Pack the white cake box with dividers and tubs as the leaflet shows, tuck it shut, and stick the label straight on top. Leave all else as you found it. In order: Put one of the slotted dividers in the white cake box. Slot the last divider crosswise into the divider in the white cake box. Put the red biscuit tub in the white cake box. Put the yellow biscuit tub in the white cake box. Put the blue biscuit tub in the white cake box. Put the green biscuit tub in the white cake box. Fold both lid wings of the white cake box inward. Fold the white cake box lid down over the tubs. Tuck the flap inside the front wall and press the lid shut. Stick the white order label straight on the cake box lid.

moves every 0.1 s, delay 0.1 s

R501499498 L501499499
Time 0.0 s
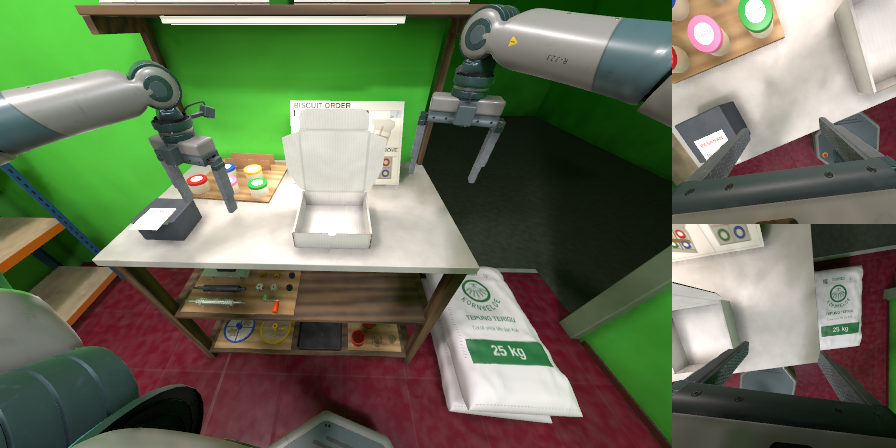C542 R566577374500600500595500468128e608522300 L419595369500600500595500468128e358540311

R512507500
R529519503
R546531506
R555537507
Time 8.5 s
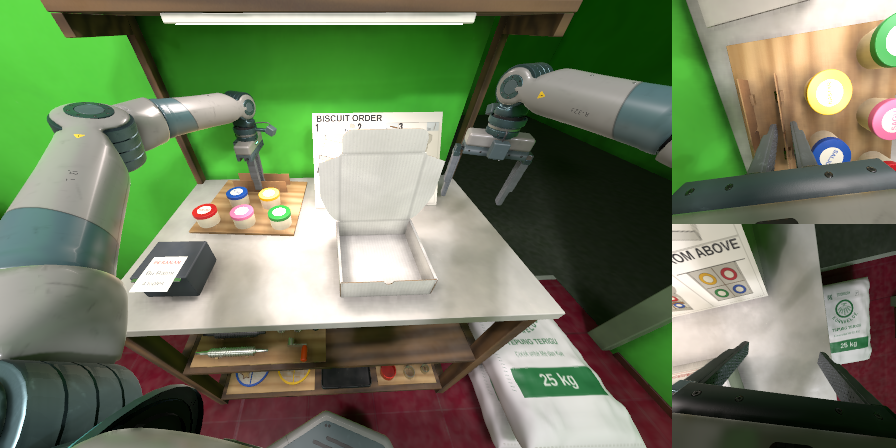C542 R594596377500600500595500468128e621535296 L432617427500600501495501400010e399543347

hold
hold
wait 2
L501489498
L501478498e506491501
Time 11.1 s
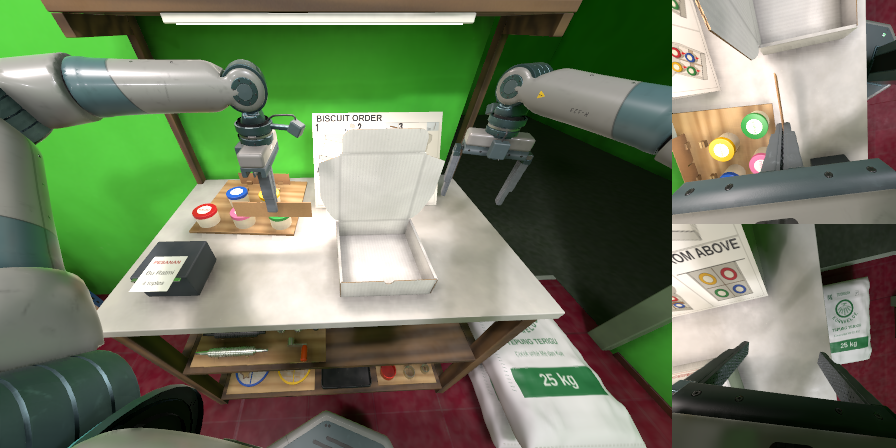C542 R594596378500600500595500468128e621535297 L464594358499600501500501400001e383524332

L551503452e540479518
L560505464499499500500e553478524
L567506478499499500500
L571507489
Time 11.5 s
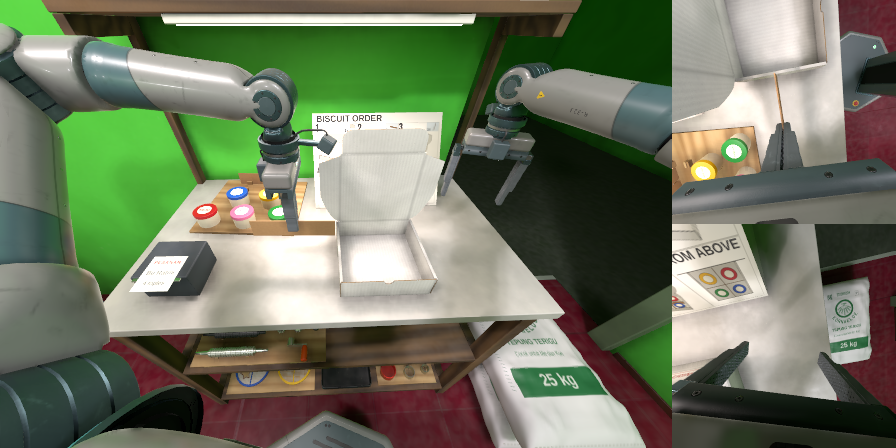C542 R594596378500600500595500468128e621535297 L482596345499600501501501400001e398517338

L572507497499499499500
L572507501499498499500e573495523
L572507503e573497519
L572507503e574499515
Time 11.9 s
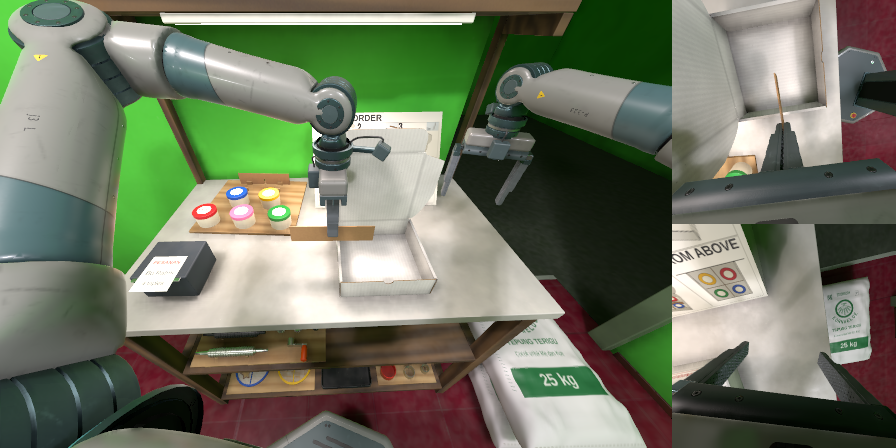C542 R593596378500600500595500468128e621535297 L505598344499600500502500400001e422514346

L573507504e573502512
L569507504501499499500e568505508
L550505502e549505505
hold
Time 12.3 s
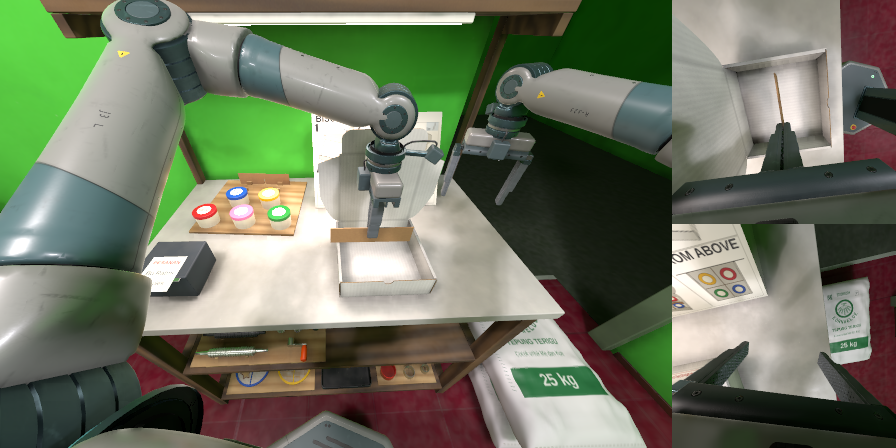C542 R593596377500600500595500468128e620535297 L526600346498600500503500400001e444514349

L509500500
hold
L500499500500500499500
hold
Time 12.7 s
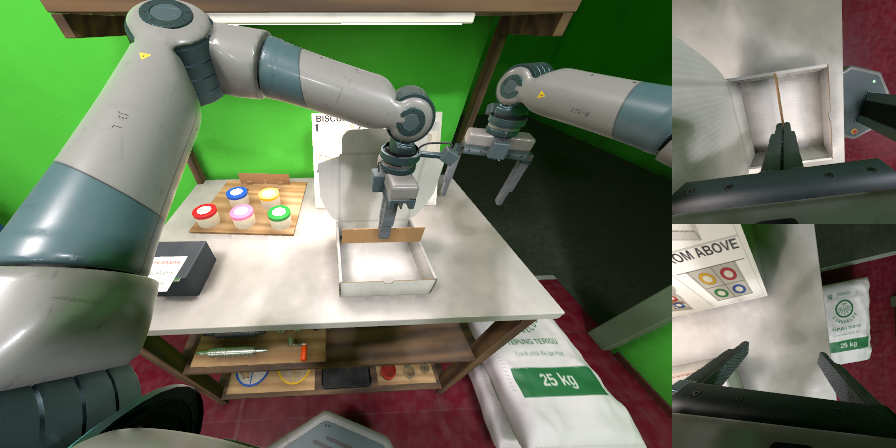C542 R593596377500600500595500468128e621535297 L529601346499600501504501400001e446514349

L500504500500500499500
L499512500
L499523500500501499500
L499532500
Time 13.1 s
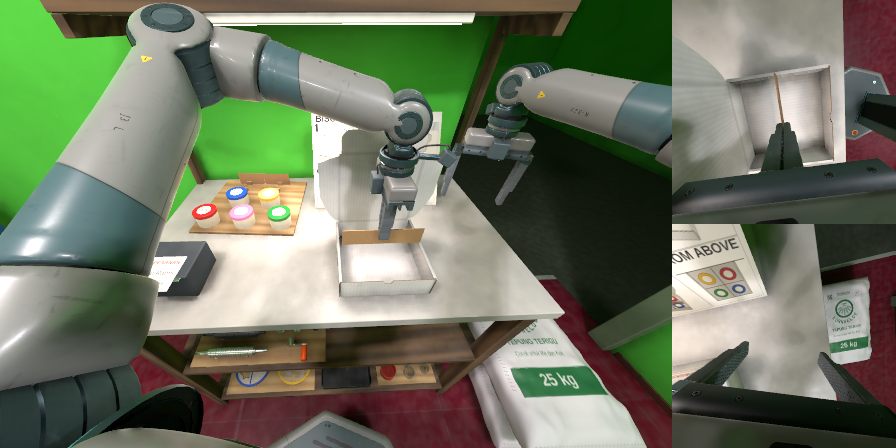C542 R593596378500600500595500468128e621535297 L529604346500600501504501400001e446516350

L499535500e505520508
L500534499e506518507
L499528499
L500521498
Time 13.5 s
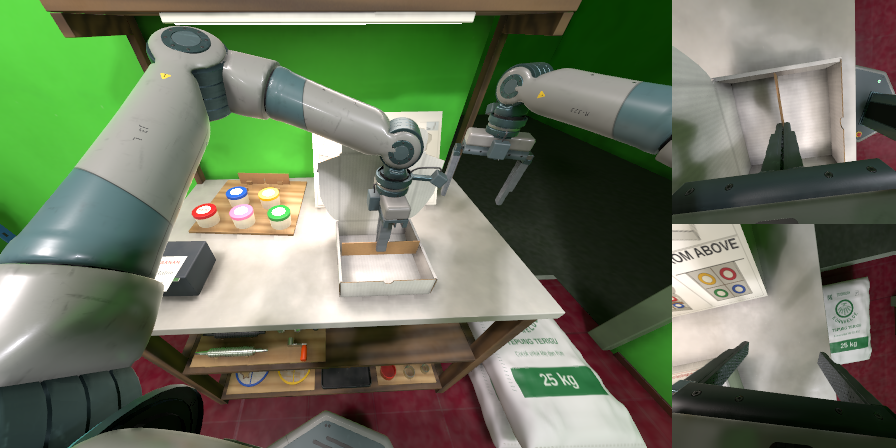C542 R593596377500600500595500468128e620535297 L529615346500600500503500400001e448522352

L499514499500500500510
L500507499500500500506
hold
hold
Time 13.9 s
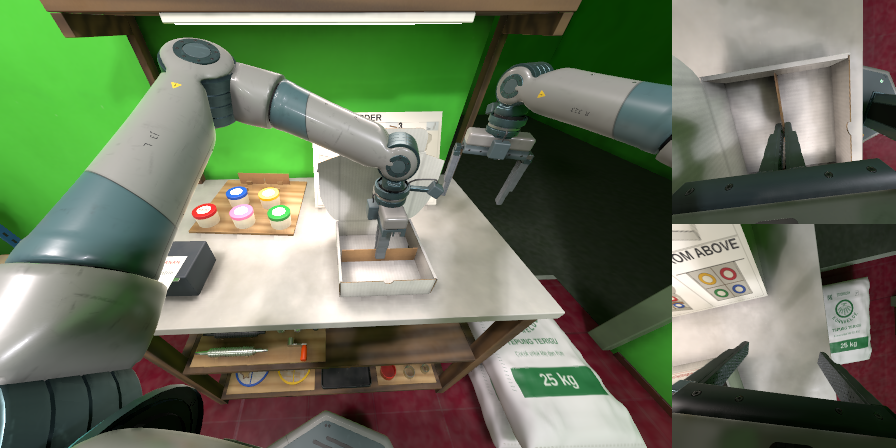C542 R593596377500600500595500468128e621535297 L529619346500600500503500400005e448524353

hold
hold
hold
L499499500
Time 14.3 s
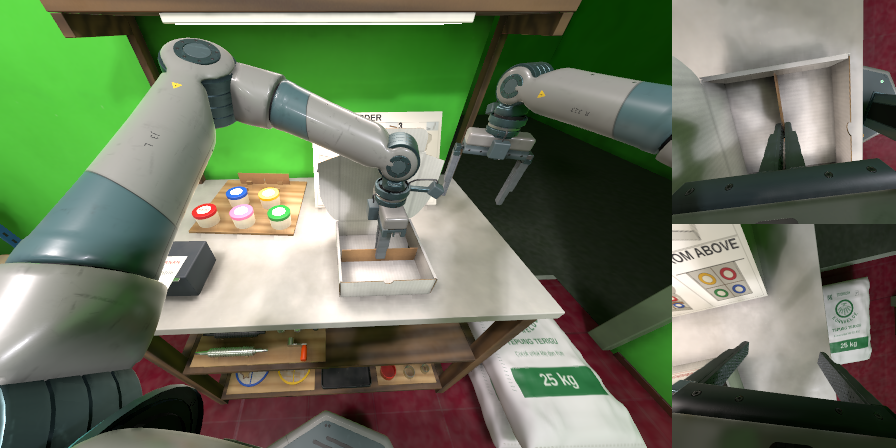C542 R593596377500600500595500468128e621535297 L529619346500600500503500400005e448524353

L498500500
hold
hold
hold
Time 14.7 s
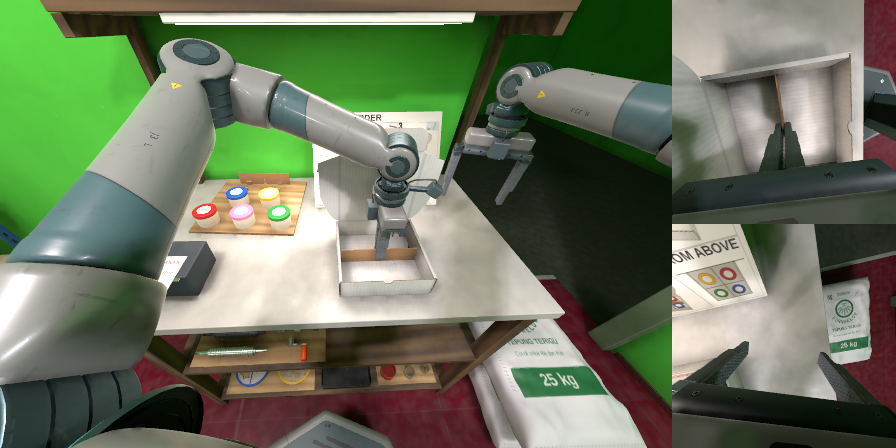C542 R593596377500600500595500468128e621535297 L529619346500600500503500400005e448524353

hold
L499499499500500500512
hold
hold
hold
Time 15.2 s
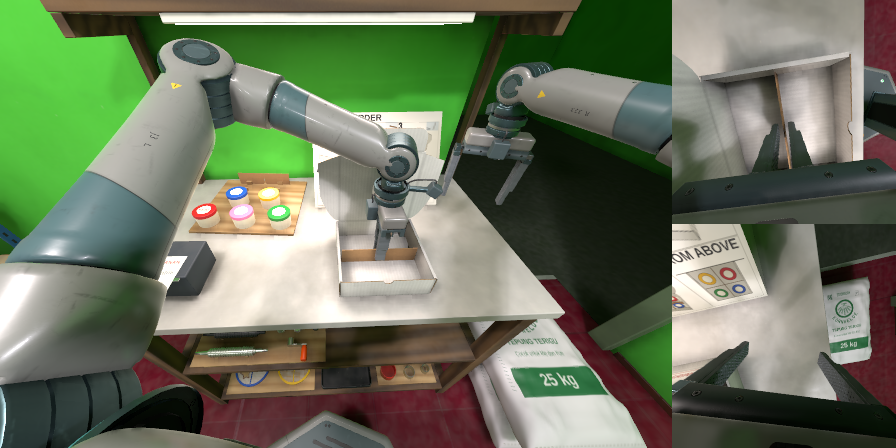C542 R593596377500600500595500468128e621535297 L528619346500600500503500400017e448524353

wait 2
L500490500
L500479500
L500465499
L498456499500500500507e494478491
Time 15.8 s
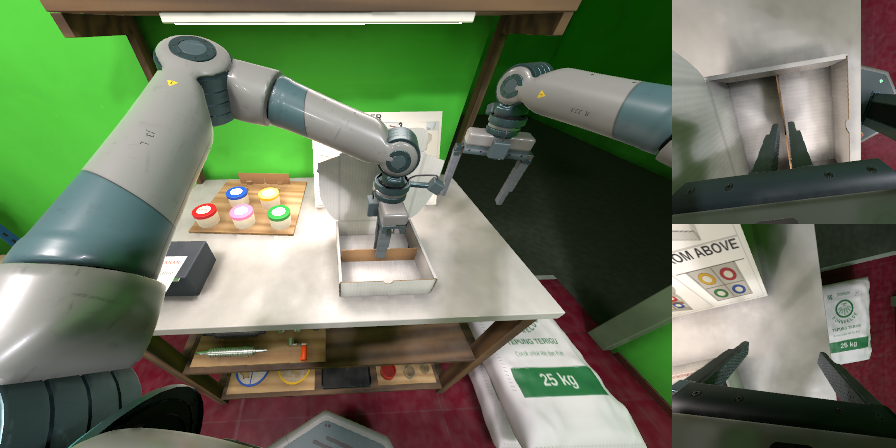C542 R593596377500600500595500468128e620535297 L529614346500600500503500400017e447522352

L496450498e491475490
L490451498e486475489
L471465497
L451482496
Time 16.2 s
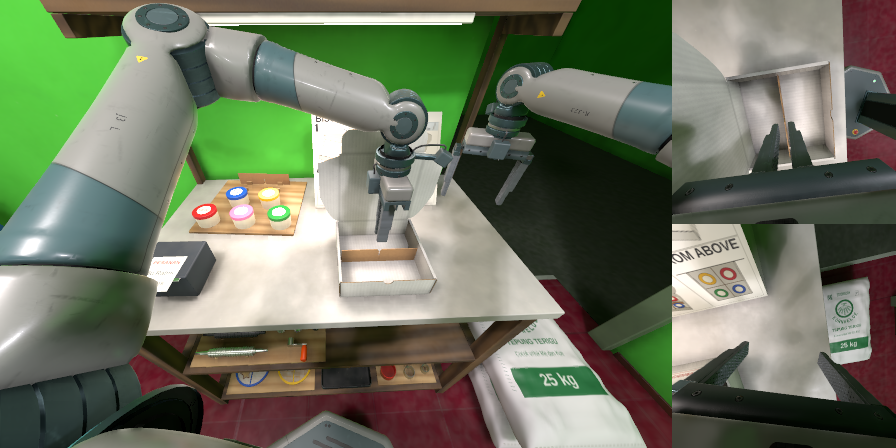C542 R593596377500600500595500468128e620535297 L525599346500600500503500400017e442514348

L435495495500501500500
L428500494e431506491
L427501494e429507487
L427501494e429510483
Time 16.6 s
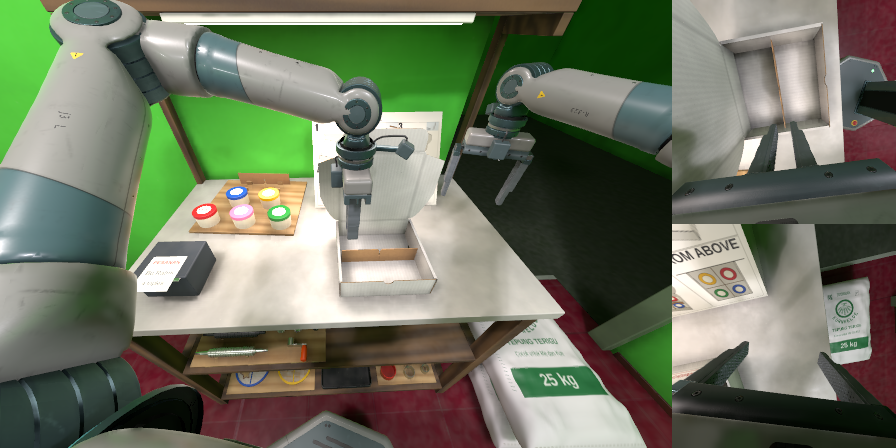C542 R593596377500600500595500468128e621535297 L504598345501600501502501400024e420514345

L428501496499501501500e429514481
L428502500e430518478
L431502510499502501500e435522477
L436503523e443525478
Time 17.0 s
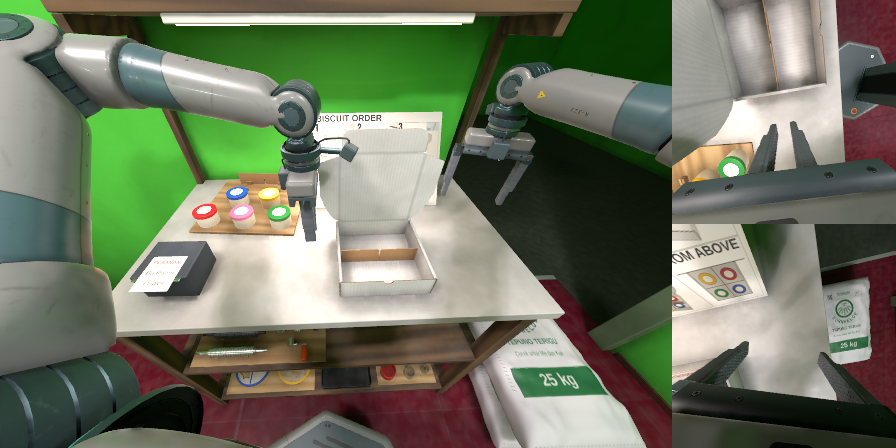C542 R593596378500600500595500468128e621535297 L481599345501600500501500400024e396520338

L446504539e458523483
L457505552500501501500
L467505562
L474505566501501501500
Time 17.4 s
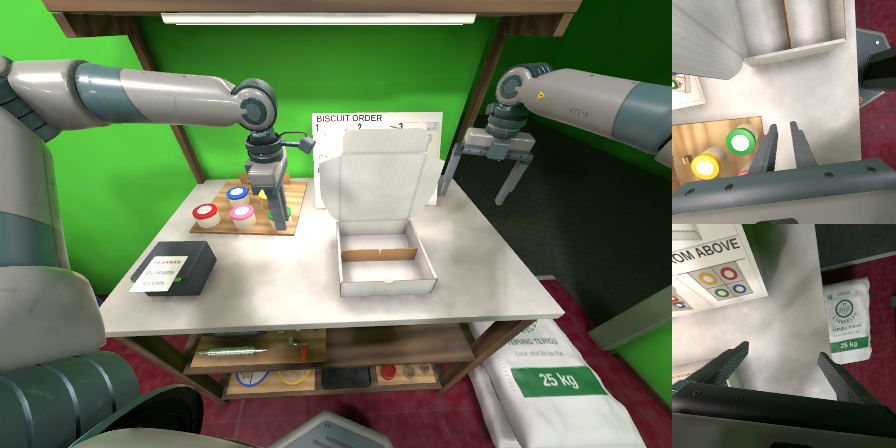C542 R594596378500600500595500468128e621535297 L465600360501600499499499400024e384527334

L477504568501501501500
L478504569e512508512
L479504569e516507514
L479504569502501501500e520504515
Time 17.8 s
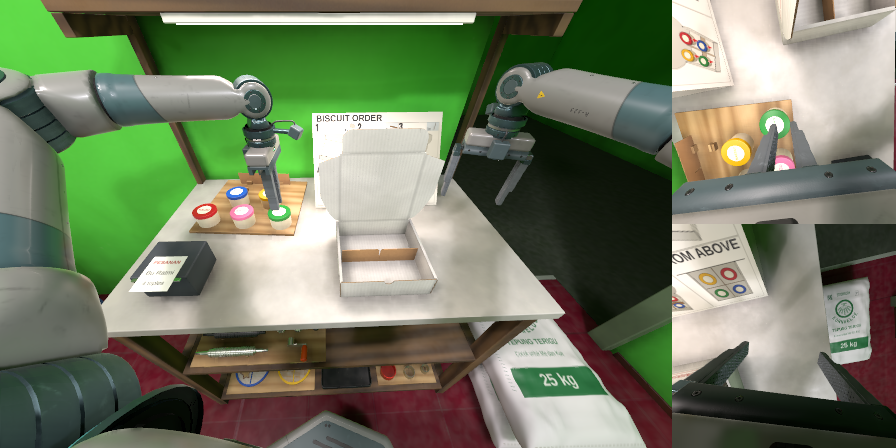C542 R594596378500600500595500468128e621535297 L457602383501600499498499400024e386530336

L479504569
L479504570
L479504570501501500500
L480505569
